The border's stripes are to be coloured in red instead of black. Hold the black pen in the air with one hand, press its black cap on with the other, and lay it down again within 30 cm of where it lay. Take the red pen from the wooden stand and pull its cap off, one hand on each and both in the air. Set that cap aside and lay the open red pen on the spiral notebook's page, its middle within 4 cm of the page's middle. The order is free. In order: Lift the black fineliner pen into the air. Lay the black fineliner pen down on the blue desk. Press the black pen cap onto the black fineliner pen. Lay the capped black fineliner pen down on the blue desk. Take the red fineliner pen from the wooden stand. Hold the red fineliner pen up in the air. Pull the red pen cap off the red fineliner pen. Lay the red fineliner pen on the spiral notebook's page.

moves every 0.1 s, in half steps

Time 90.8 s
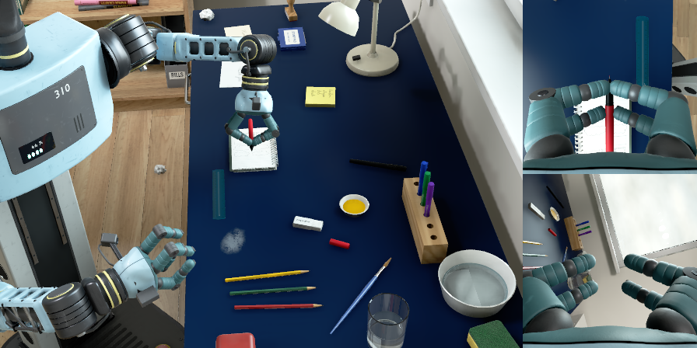C541 R464725463583495555511404475028t519478609i519522609m481522609r481478609e360761470 L485769580492588454401490499000t519507608i519493608m481488610r481511610e420733633

L493520563
L495512536505506491500
L496506519
hold
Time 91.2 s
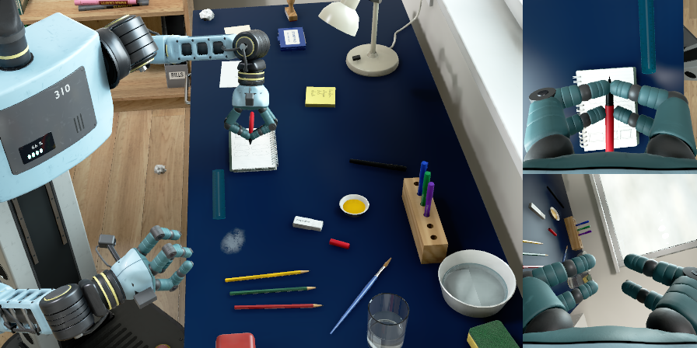C541 R463725463583495555511404475028t519478609i519522609m481522609r481478609e360762470 L485771588495590457400497504000t519507608i519493608m481488610r481511610e415735631

hold
hold
hold
L498506499498500499500
L498518499495500497500
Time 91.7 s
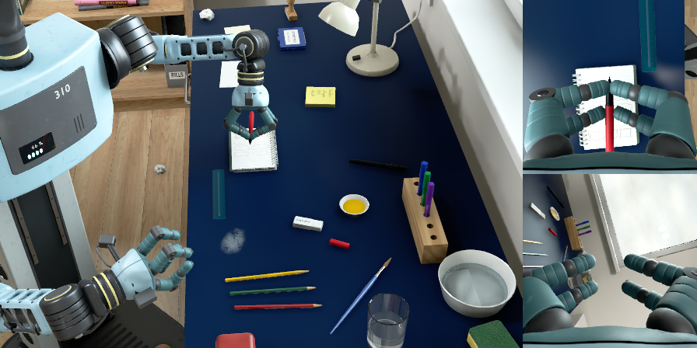C541 R463725463583495555511404475028t519478609i519522609m481522609r481478609e360762470 L485772589496590458400497504000t519507608i519493608m481488610r481511610e414735631

L498536499490500497500
L498550499489500496500
L498554499490500497500
L498546499493500496500
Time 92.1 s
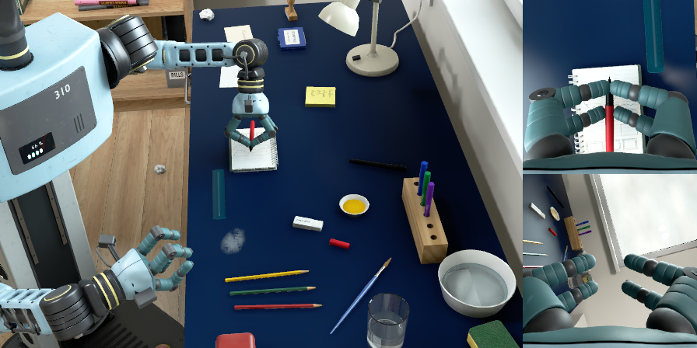C541 R463725463583495555511404475028t519478609i519522609m481522609r481478609e360762469 L485778588497588453400499504000t519507608i519493608m481488610r481511610e412736629

L498532499
L498518499
L498508499
hold
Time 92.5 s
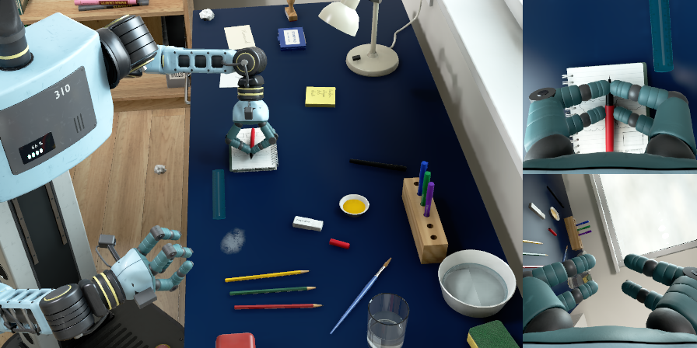C541 R463725463583495555511404475028t519478609i519522609m481522609r481478609e360762469 L485783588498587451400500504000t519507608i519493608m481488610r481511610e411737628

hold
Li500501499
Lt500504501i500497501m500500499r500501499
Lt500512501i500488501m500492500r500508500
L497500501t500514501i500483501m500487500r500513500
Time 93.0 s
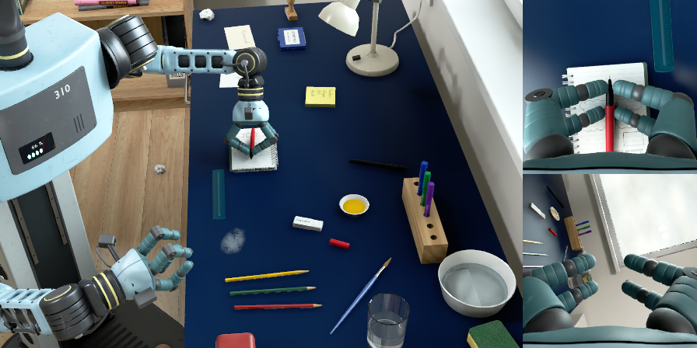C541 R463725463583495555511404475028t519478609i519522609m481522609r481478609e360762470 L485783588498587452400500504010t519514609i519488609m481485609r481515609e411737628

Lt500514500i500485500m500487500r500513500
Lt500509500i500490500m500489500r500511500
Lm500492500r500509500
Lm500494500
hold
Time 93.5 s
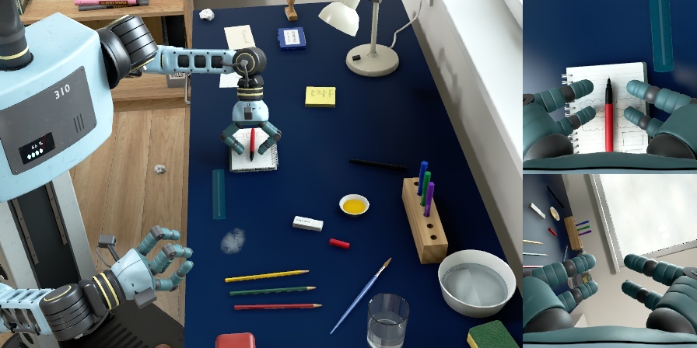C541 R463725463583495555511404475028t519478609i519522609m481522609r481478609e360762470 L485783588498587452400500504034t519525609i519475609m481475609r481525609e410737628

L498496499
L498488499
L498474499m500497500r500503500
L500456500m500499500r500501500
L502434501504498498500
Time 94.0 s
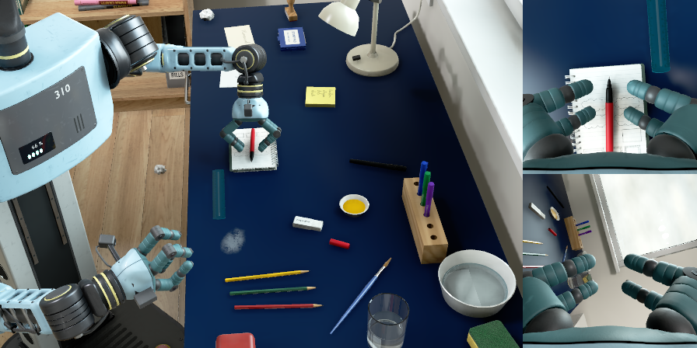C541 R463725463583495555511404475028t519478609i519522609m481522609r481478609e360762470 L485780588498587451400500504034t519525609i519475609m481475609r481525609e411737629

L503418502506498494500m500500501r500500501
L507404500511496490500e512488512
L509400501515494486500
L512404500518492485500
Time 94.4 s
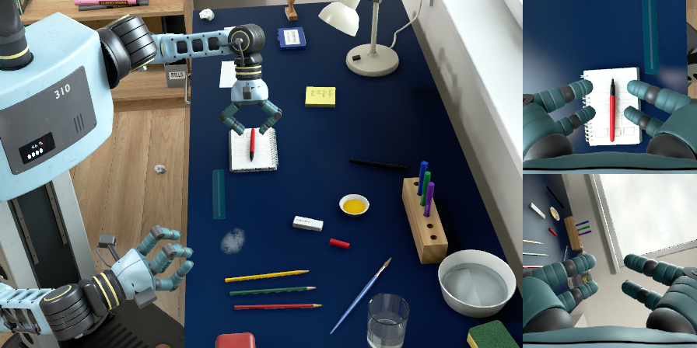C541 R463725463583495555511404475028t519478609i519522609m481522609r481478609e360762470 L486766588503590456400505502034t519525609i519475609m481475610r481525610e412735630

L511418502518492485500
L509440501513494489500
L506460501510496492500
hold
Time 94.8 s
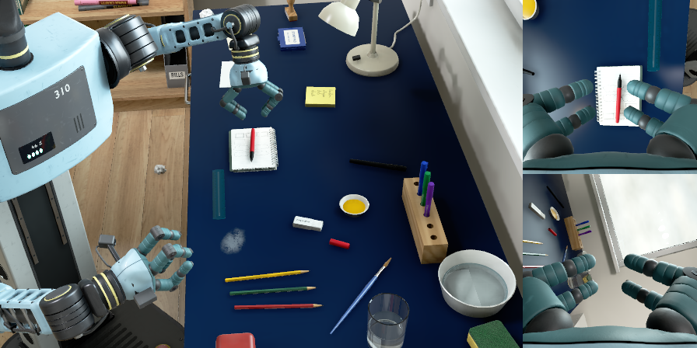C541 R463725463583495555511404475028t519478609i519522609m481522609r481478609e360761470 L488755589511593464401511499034t519525609i519475609m481475610r481525610e415733632

L500490500
hold
hold
hold
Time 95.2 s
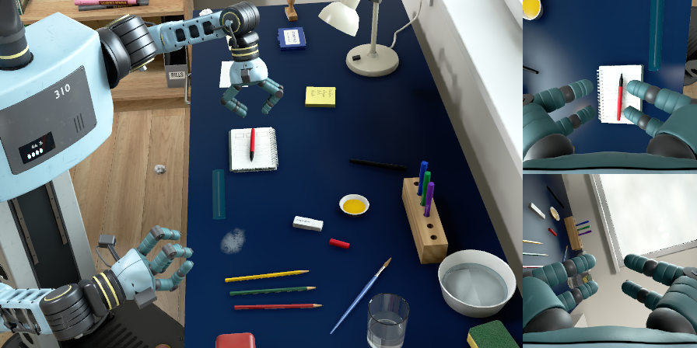C541 R463725463583495555511404475028t519478609i519522609m481522609r481478609e360761470 L489754589512593465401512499034t519525609i519475609m481475610r481525610e416732633

hold
hold
hold
hold
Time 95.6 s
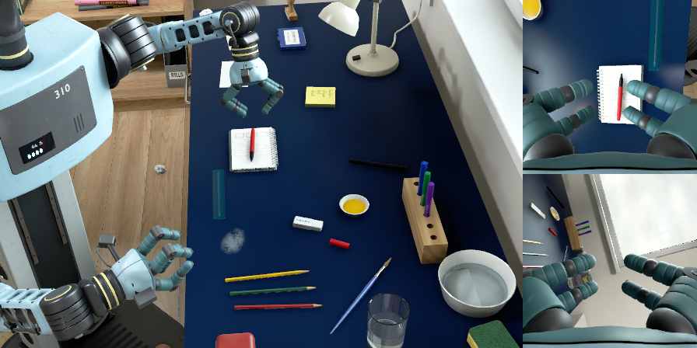C541 R463725463583495555511404475028t519478609i519522609m481522609r481478609e360761470 L489754589512593465401512499034t519525609i519475609m481475610r481525610e416732633

hold
hold
hold
hold
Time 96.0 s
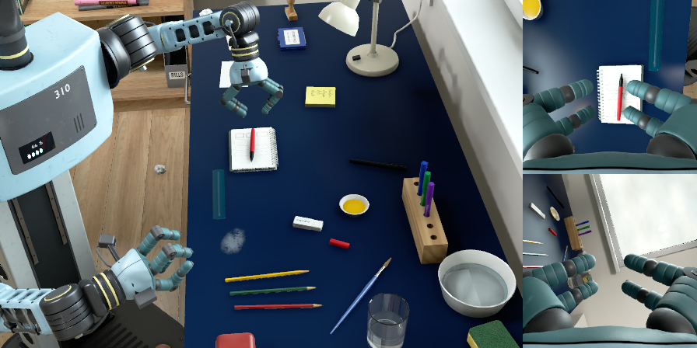C541 R463725463583495555511404475028t519478609i519522609m481522609r481478609e360761470 L489754589512593465401512499034t519525609i519475609m481475610r481525610e416732633

done
